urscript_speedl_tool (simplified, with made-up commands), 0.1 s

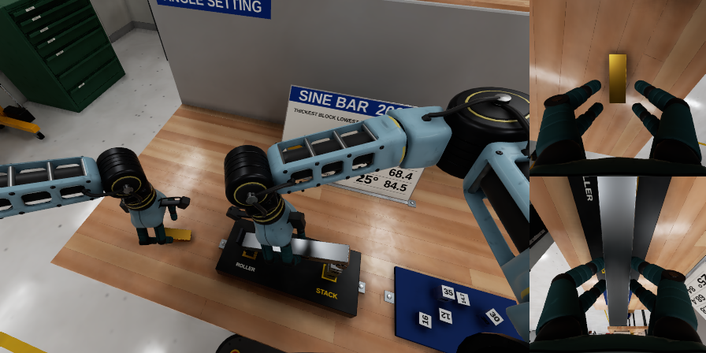R 53 478 181, 34 94 -10, 28 0 96, 27, tips 18 -22 130, 19 22 131, -19 22 131, -19 -22 131. L -247 554 256, 0 100 -1, 5 -1 -100, 44, tips 19 30 131, 19 -30 131, -19 -30 131, -19 30 131. Base. Camera 1514, 0 80 60, 100 0 0

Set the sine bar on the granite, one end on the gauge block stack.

right: speedl(in_tool([0.011, 0.002, 0.034, 0.00, 0.00, 0.00]), a=5)
right: rq_move(226)
right: set_thumb([0.000, 0.000, 0.000])
right: set_index([0.000, 0.000, 0.000])
right: set_middle([0.000, 0.000, 0.000])
right: set_ring([0.000, 0.000, 0.000])
left: speedl(in_tool([0.006, -0.001, -0.001, 0.00, 0.00, 0.00]), a=5)
left: rq_move(154)
left: set_thumb([0.000, 0.000, 0.000])
left: set_index([0.000, 0.000, 0.000])
left: set_middle([0.000, 0.000, 0.000])
left: set_ring([0.000, 0.000, 0.000])
set_base([0.000, 0.000, 0.00])
